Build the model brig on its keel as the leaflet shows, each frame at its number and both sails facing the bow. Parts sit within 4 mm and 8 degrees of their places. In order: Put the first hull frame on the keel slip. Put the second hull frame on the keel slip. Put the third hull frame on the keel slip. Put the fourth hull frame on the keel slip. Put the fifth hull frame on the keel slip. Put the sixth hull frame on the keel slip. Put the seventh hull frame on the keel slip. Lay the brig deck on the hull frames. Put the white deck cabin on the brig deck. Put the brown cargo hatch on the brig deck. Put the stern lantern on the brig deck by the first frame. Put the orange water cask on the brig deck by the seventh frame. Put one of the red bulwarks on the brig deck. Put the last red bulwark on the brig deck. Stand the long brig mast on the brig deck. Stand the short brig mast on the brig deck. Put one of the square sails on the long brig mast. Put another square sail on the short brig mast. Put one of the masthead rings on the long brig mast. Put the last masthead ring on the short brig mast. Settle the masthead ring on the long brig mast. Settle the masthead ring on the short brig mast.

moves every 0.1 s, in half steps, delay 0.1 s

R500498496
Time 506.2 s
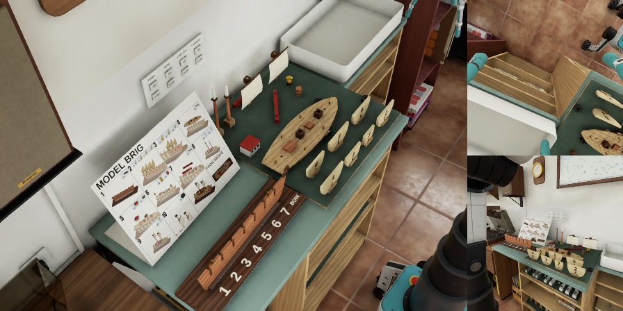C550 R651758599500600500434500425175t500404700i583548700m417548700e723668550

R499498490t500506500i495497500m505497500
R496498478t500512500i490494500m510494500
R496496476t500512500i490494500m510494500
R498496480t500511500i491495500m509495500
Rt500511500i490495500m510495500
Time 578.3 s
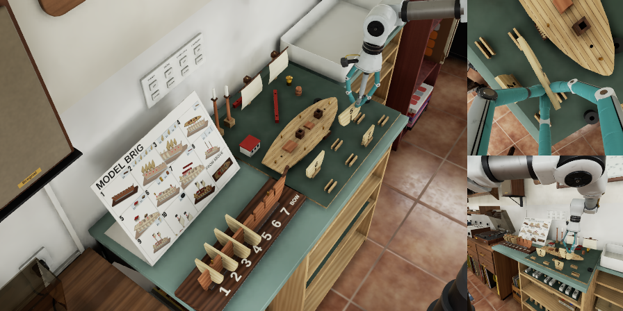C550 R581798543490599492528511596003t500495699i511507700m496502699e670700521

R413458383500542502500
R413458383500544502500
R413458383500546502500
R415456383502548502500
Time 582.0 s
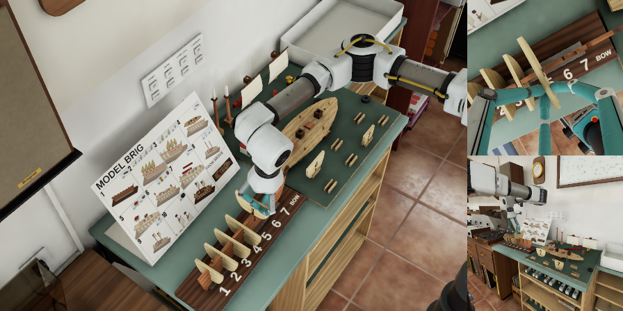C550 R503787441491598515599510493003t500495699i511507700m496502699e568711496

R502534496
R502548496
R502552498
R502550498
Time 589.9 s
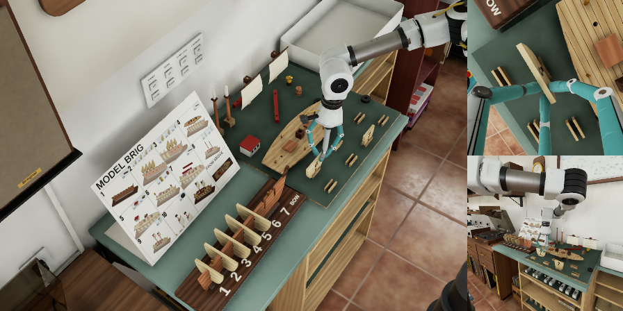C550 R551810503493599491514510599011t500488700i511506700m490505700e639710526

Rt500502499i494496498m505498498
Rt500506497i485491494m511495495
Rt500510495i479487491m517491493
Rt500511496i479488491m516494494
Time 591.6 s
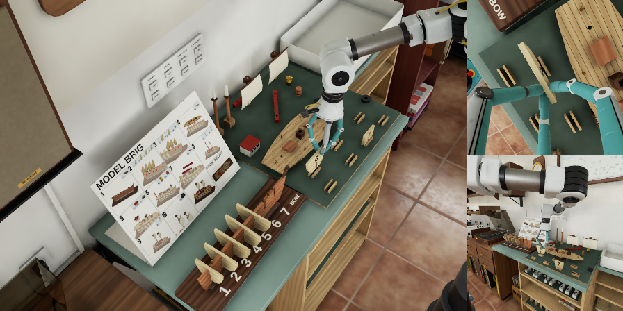C550 R551804503493599491514510599003t500493698i511506700m495501698e641709526

R491478485500508500500
R480456474500518500500i481487491m515501495
R468422459500534502500
R461400450502546502500
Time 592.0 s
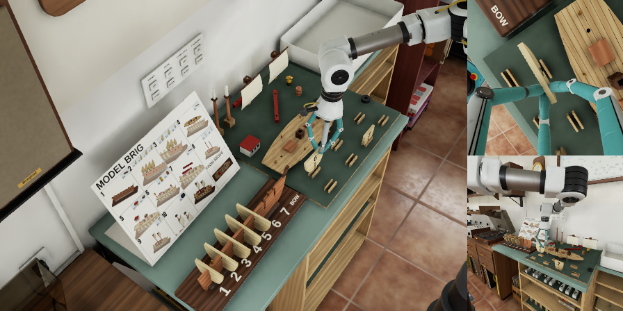C550 R549801501492599491519510598003t500493698i511506700m496501698e640708526

R458388442502558502500t500510497i481489492m514493494
R456386435502566500500e456474502
R447394426502574500500
R438404415502580500500
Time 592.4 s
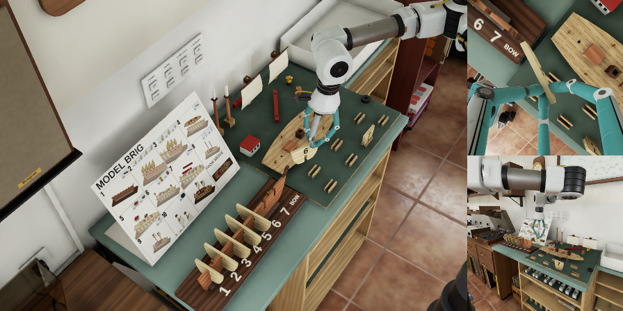C550 R542784492489599495549510587003t500493698i510506700m495500698e634706526

R427420406504584500500
R422434398504584500500m515495494
R420456396504580500500i482488492
R424478396502576500500e369488459
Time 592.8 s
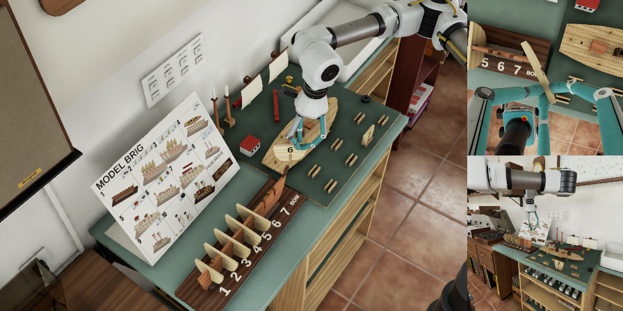C550 R528770476488599503585508552003t500493698i510506700m495500698e610702522

R428504398502572502500
R433528401502568502500
R437550405502564500500m515496494
R444566412502558500500
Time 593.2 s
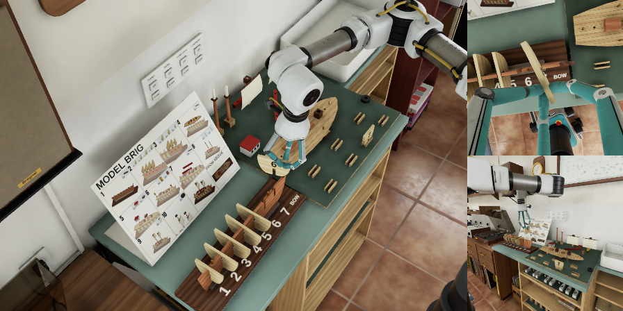C550 R517773461490599509599508515003t500493698i510506700m495500698e589702513

R455566429502546500500i482487492
R469556447502532500500
R483534468500518502500
hold
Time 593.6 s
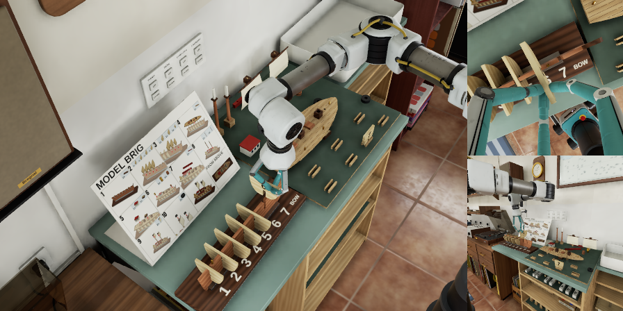C550 R511782452493599511600507494003t500493698i510506700m495500698e579706506

hold
hold
hold
R502504498504498500500
R502508496508496501500
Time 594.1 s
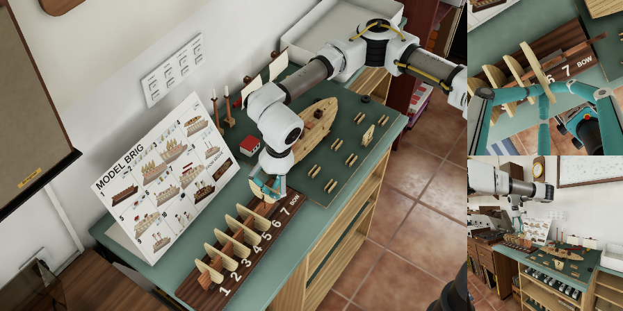C550 R510784451493599511599508492003t500493698i510506700m495500698e578707505

R502512496
R500512496
R500512498502498500500
R502510498
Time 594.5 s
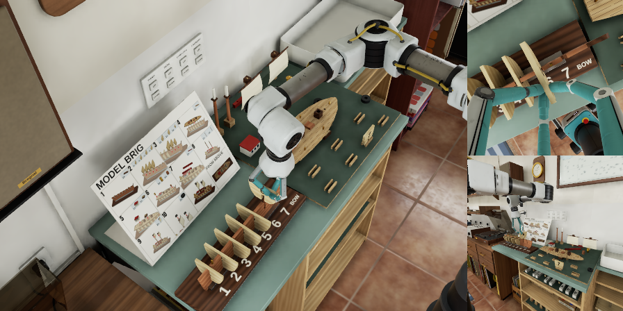C550 R510786451492599514599509494003t500493698i510506700m495500698e577708505

R502512496
R502514496m516497494
R502520496
R500528498
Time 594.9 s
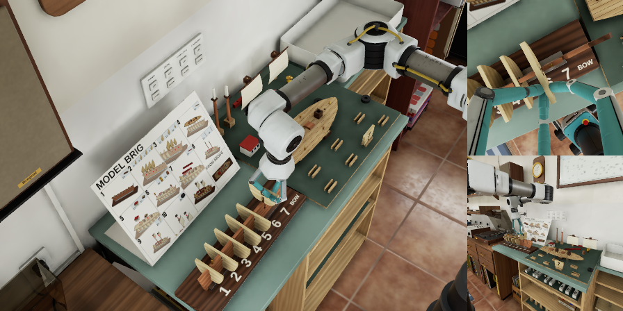C550 R511788451492599514599509495003t500493698i511506700m495501698e577709504

R500542498
R500552498
R502550496
R502540498
